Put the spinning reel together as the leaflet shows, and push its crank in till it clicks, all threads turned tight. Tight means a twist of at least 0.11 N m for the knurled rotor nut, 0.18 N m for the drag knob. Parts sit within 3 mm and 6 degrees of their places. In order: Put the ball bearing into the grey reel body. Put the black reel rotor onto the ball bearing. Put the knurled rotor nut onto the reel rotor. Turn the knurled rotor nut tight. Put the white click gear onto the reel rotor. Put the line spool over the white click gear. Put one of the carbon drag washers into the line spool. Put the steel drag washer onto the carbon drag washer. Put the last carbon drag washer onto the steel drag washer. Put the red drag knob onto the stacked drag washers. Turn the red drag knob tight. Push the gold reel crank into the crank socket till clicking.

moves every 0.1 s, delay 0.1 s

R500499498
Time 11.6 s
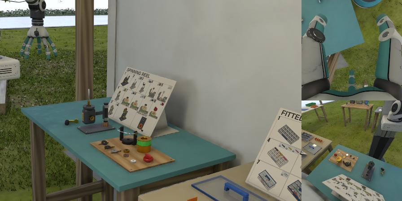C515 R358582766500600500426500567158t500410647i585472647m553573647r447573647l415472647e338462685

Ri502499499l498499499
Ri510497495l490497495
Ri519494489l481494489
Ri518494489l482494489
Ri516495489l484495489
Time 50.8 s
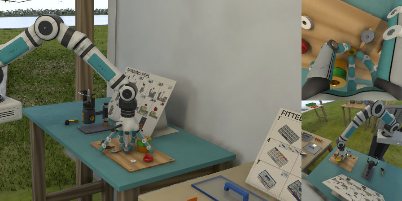C515 R483660645500600500498500600021t500481646i605466636m511515646r489515646l396466637e402536651

R498499500i495502504l503501502
R498494500i494502504l503501502
R499487500l504501503
R498475501i499500501
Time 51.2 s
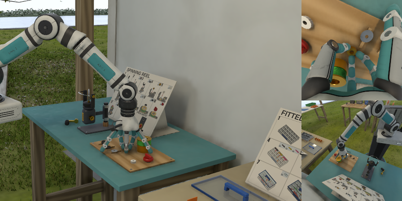C515 R483659645500600500498500600021t500481646i598468641m511515646r489515646l399467639e401536651

R497464502500502500500i499500501
R494454506500506500500i499500500l499500499
R490449510500511500500i502499498
R485449516500514500500i502499498
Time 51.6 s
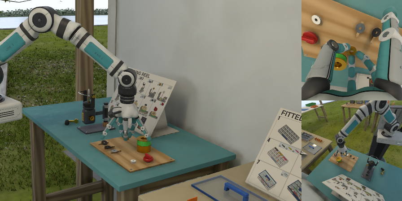C515 R481643647500600500504500600021t500481646i596469642m511515646r489515646l401468641e396529652

R481452521500515500500i499501501l502501501
R477457526500515501500
R474462530500515501500i497501502l504501502
R471468534500515501500i499500500l503501502
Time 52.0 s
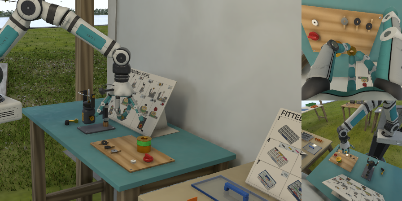C515 R474624657500600500526500597021t500481646i596469642m511515646r489515646l402468641e383518656

R469472537500515500500l503501502
R467476538500515500500
R466480539501514501500i498501501
R465484540501514501500
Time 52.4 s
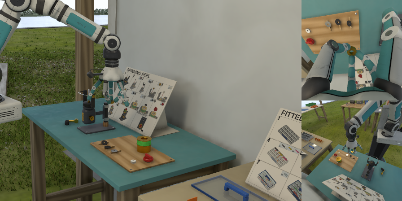C515 R461613673501600499547500589021t500481646i596469642m511515646r489515646l405469643e370510661

R465487541501515501500
R465490542500515500500
R465492541500515500500
R465494541501515501500
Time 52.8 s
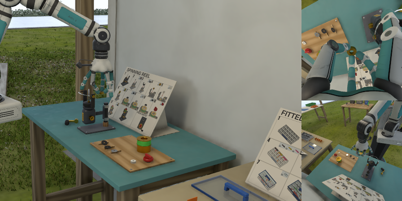C515 R448608692501600499565500576021t500481646i594470643m511515646r489515646l406470643e359506664

R467495539501514501500
R471497535501511501500
R476498529501508500500
R483499519
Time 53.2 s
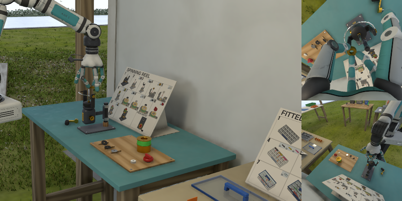C515 R435606708500600500578500563021t500481646i594470643m511515646r489515646l406470643e352504666

R489499511501502500500
R495499505
R499499501500500501500
R500499499
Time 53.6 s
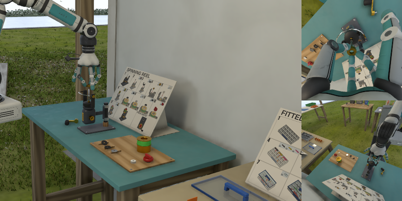C515 R431606713501600500580499560021t500481646i594470643m511515646r489515646l406470643e349504667

hold
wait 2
R501499498
R501500498
hold
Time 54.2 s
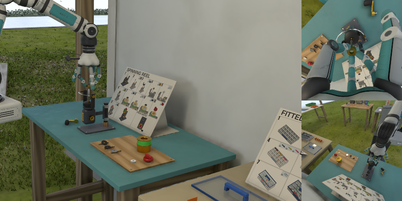C515 R432606713500600500579500561021t500481646i594470643m511515646r489515646l406470643e350504667

hold
hold
R500503499
R500508499
R500511499
